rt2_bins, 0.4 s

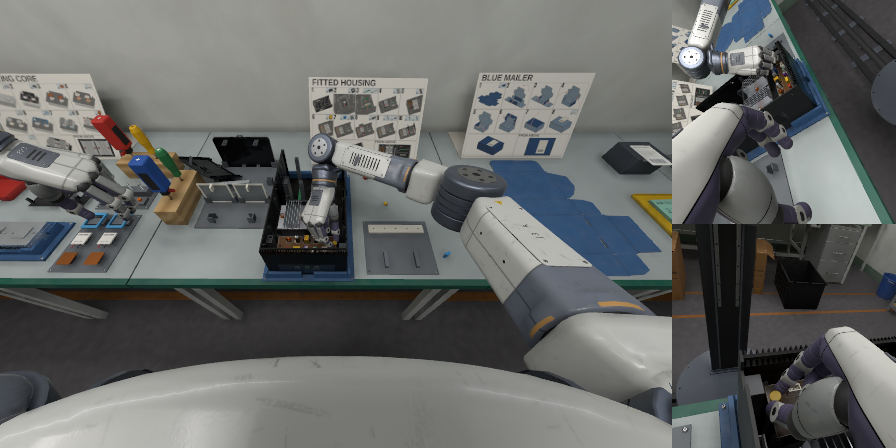R 431 8 111, -34 -31 -89, -83 55 12, 0, tips 15 37 125, 16 59 126, 7 44 68, -10 42 60, -21 41 54. L 389 429 278, 0 0 -100, -9 100 0, 54, tips 15 -12 124, 24 -81 126, 6 -82 126, -10 -40 66, -21 -39 59. Base. Head 0 54. Camera 123 0 614, 58 0 -81, 0 -100 0

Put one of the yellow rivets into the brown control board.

0 129 128 126 128 128 128 255 128 128 128 128 128 128 128 128 128 128 128 128 128 128 128 128 128 128 128 128 128 112 128 128 128 128 128 128 128 128 128 128 128 128 128 128 128 128 128 128 128 128
